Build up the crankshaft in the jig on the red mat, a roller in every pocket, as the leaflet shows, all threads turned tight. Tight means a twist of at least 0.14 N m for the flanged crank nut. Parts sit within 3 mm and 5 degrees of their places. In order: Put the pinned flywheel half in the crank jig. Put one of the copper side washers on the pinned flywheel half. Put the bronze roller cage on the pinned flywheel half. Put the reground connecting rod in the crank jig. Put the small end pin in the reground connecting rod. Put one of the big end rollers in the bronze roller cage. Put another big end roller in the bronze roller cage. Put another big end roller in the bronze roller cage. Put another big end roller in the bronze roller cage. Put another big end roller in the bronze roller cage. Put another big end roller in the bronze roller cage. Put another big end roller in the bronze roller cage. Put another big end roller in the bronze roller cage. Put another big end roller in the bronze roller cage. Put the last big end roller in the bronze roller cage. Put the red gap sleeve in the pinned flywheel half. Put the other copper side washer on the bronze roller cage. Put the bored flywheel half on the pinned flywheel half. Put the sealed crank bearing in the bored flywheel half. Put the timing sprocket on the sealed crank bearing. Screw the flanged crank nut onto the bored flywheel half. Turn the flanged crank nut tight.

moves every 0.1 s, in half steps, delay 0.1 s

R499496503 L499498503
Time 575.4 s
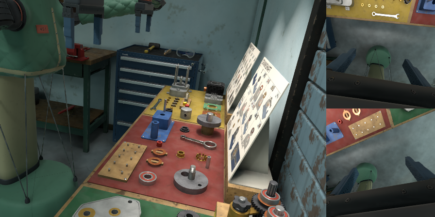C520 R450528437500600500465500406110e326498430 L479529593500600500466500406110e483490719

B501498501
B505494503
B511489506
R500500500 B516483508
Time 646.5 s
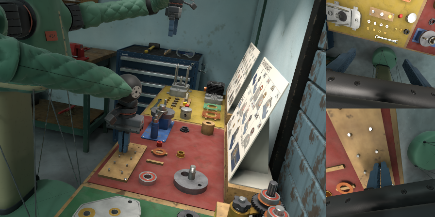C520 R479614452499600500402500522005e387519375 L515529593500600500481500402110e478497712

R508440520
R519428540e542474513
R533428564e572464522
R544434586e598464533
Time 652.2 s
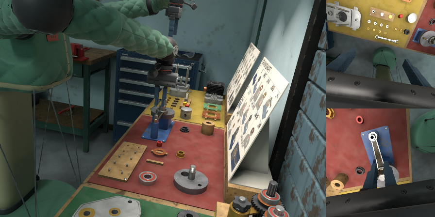C520 R504587497500600500402500521016e431503397 L515530594500600500481500402110e478497712

R458512381e408524439
R454524378500500500500e402526441
R455532380
R460538391
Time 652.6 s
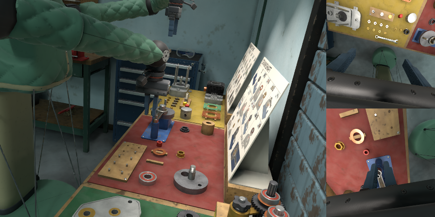C520 R496592472500600500402500521016e409508384 L515529593500600500481500402110e478498712

R463550405500500500500
R471562423e447532476
R481566447e473526487
R488566470e499524498
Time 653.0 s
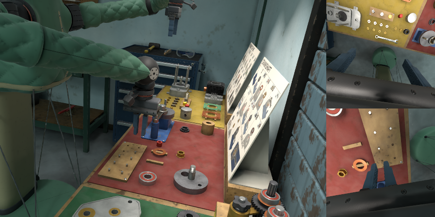C520 R490604455500600501402500521016e396515378 L515529593500600500481500402110e478497712

R495556487e512520502
R496544495
R498522501
R497510503
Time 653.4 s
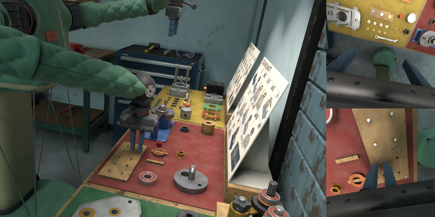C520 R489614453500600500402500522016e396518378 L515530593500600500481500402110e478497712

hold
R498496501
hold
hold
R499496503
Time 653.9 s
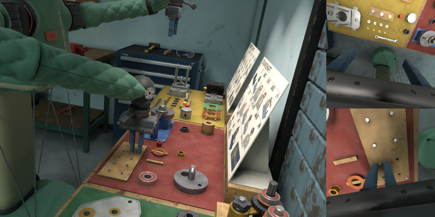C520 R489614453500600500402500522016e396518378 L515529593500600500481500402110e478497712

R500496504
hold
R500496504
hold
hold
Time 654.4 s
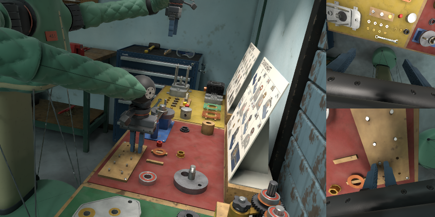C520 R490614454500600500402500521016e397518378 L515529593500600500481500402110e478497712

R498496501500500500485
hold
hold
hold
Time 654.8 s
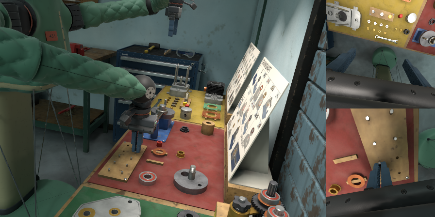C520 R490614454500600500402500522005e397518378 L515529593500600500481500402110e478497712

R499494503
R497474503
R499450507
R504430520
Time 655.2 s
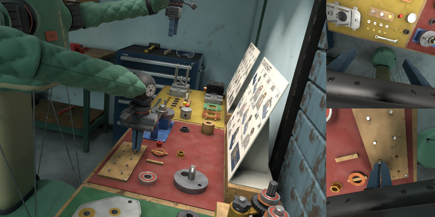C520 R490611454500600500402500521005e396518378 L515529593500600500481500402110e478497712

R512418539e534468514
R521422561e554462521
R526430580
R531442597
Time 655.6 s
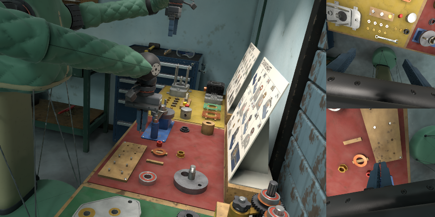C520 R494594465500600500402500521005e403510381 L515529593500600500481500402110e478498712

R534452609e602472549
R535460616e608472557
R536464613e606474562
R536466613e603478566
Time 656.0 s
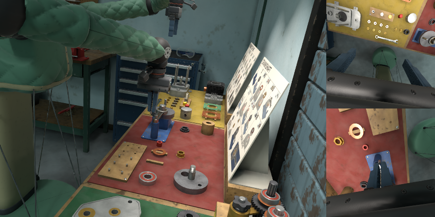C520 R501586488500600500402500522005e423504392 L515530593500600500481500402110e478498712

R535466611
R531474602
R529482592
R523496571e563498554
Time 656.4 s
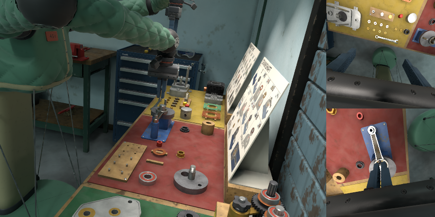C520 R508581510499600500402500522005e441500406 L515530594500600500481500402110e478497712

R517506556
R511514537
R503518518
R500512504
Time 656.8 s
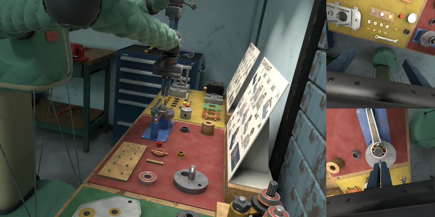C520 R511584519500600500402500521005e448500412 L515530594500600500481500402110e478497712

R497504499
hold
hold
hold
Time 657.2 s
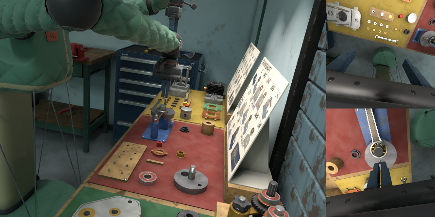C520 R511585519500600500402500521005e448501412 L515529594500600500481500402110e478497712

hold
R497498497
R496498495
hold
hold
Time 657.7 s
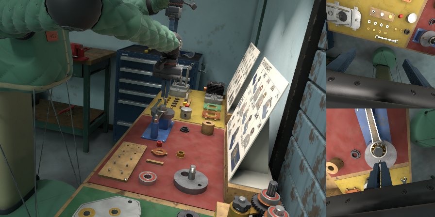C520 R511585518500600500402500521005e448501412 L515530594500600500481500402110e478497712

hold
R498498501
R499502503
R499506503
R498508501
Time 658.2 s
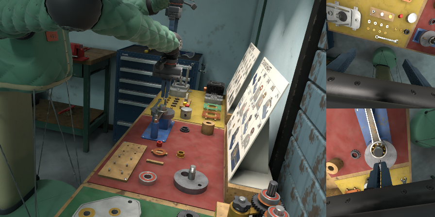C520 R511585519500600500402500521005e448501412 L515530594500600500481500402110e478497712

R497508499
R497508499
R497508499
R497508499
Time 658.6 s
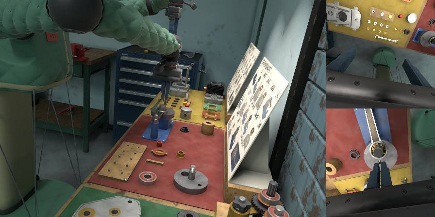C520 R511587519500600500402500521005e449502413 L515530594500600500481500402110e478497712

R497508499
R497508499
R497508499
R497508497
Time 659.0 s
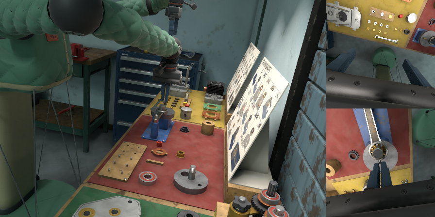C520 R511590519500600500402500521005e449504413 L515530594500600500481500402110e478497712

R497508497
R497508497
R497508497
R497508499
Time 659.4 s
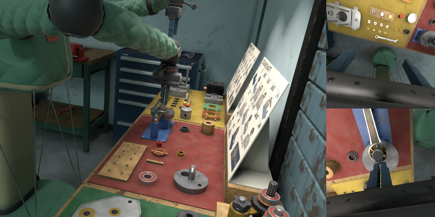C520 R511592519500600500402500521005e449505413 L515530594500600500481500402110e478497712

R497508499
R497508499
R497508499
R497508499e507504506
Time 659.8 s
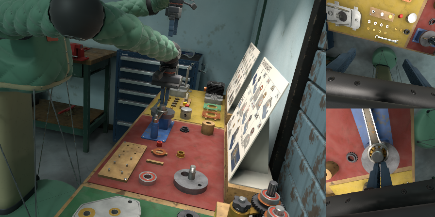C520 R511594519500600500402500521005e450506413 L515530594500600500481500402110e478497712

R497506499e507502506
Re506504504
hold
hold
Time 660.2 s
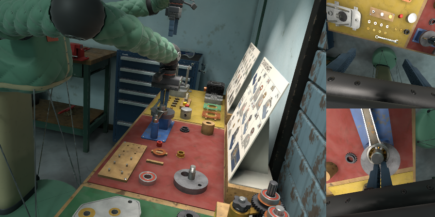C520 R511596519500600500402500521005e450506413 L515529594500600500481500402110e478497712

hold
R499498498500500500511
hold
R497498499
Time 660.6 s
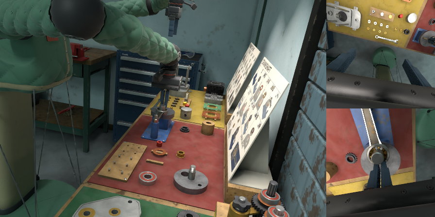C520 R511596519500600500402500521016e450506413 L515530594500600500481500402110e478497712

hold
R497484497
R495460493
R491440482499496498500
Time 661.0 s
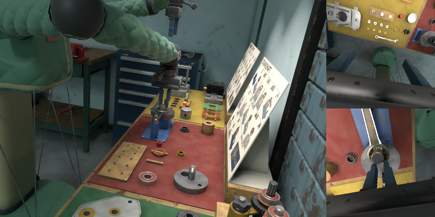C520 R511593518500600500402500521016e449504413 L515530594500600500481500402110e478497712

R480436461499492498500
R469450435500486500500
R458476409501482502500e430502440
R451500391500478500500e416516433
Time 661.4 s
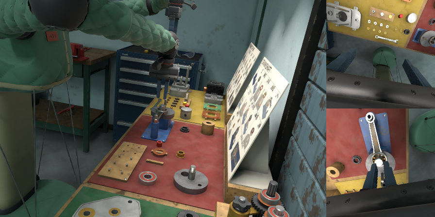C520 R507583509500600500401500514016e442501406 L515530594500600500481500402110e478497712

R448520383500474500500e406526429
R446530386500472500500e407530437
R448532385500472500500e401532439
R448532385500472500500e400532446
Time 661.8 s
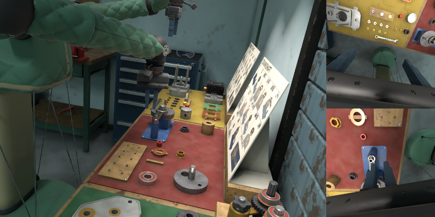C520 R495589482501600500400501493016e415506387 L515529593500600500481500402110e478497712

R446532384498470501500
R446532384498470501500
R446538386498472501500
R451544392500476500500e405530470
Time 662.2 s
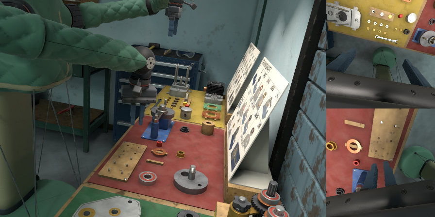C520 R485596458500600500404500472016e391513377 L515529593500600500481500402110e478498712

R459548411500478500500e430522481
R469554435498484501500
R481558458498488501500
R489550479 L500498504
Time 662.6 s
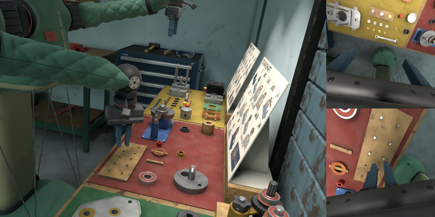C520 R479607443500600500408500461016e379517374 L515529593500600500481500402110e478498712

R495538493
R498524501
R499508503
hold
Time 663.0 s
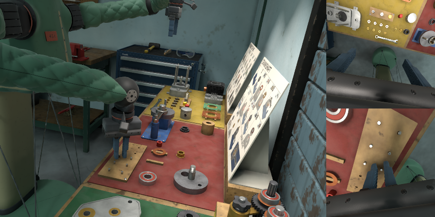C520 R478614441500600500408500460016e378520373 L515529593500600500481500402110e478498712

hold
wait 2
R500496504
R500496506
hold
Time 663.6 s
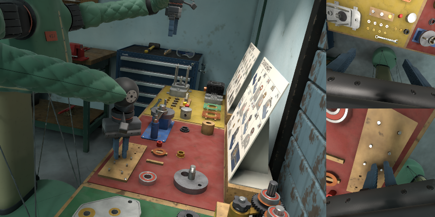C520 R478614441500600500408500460016e378520373 L515529593500600500481500402110e478498712

hold
hold
R496496502500498500500
R496496502500498500485
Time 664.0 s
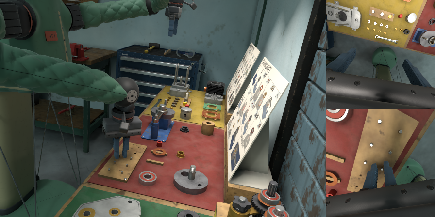C520 R478614442500600500409500459016e379520373 L515529593500600500481500402110e478498712

hold
hold
hold
R499494503
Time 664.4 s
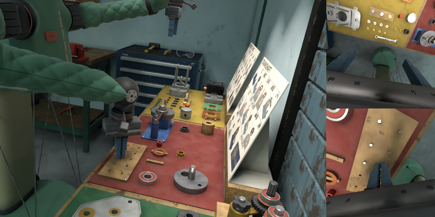C520 R478614442500600500409500459004e378520373 L515529593500600500481500402110e478498712

R500474504
R502450510
R512434530e531476507
R526430552e560468514
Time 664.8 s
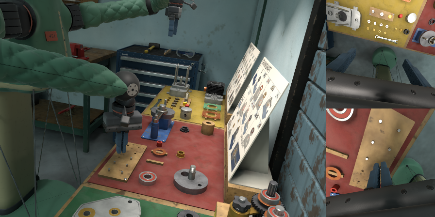C520 R479606444500600500409500459005e379518373 L515529593500600500481500402110e478497712

R540434576
R546446591
R553454603e620470539
R553460608e623468547
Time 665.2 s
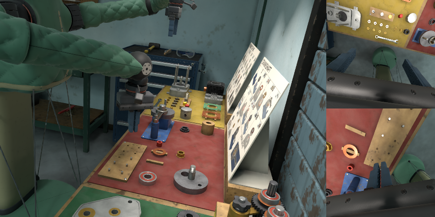C520 R487596459500600500409500459005e391513377 L515529593500600500481500402110e478498712

R553462608e621472552
R550464605e617478558
R553464608e617478562
R551468602e609484565
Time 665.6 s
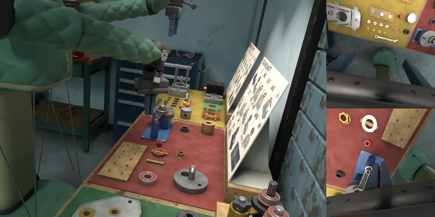C520 R499588483500600500409500459005e419505390 L515529593500600500481500402110e478497712

R548472595e597488562
R542478582e586486562
R535484568
R527488556
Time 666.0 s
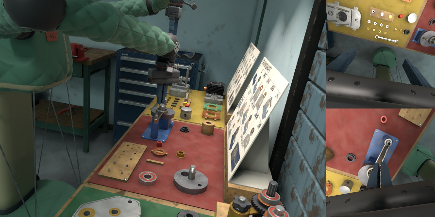C520 R509584501500600500409500459005e436501401 L515530594500600500481500402110e478497712

R518500538
R509506522
R502506510
hold
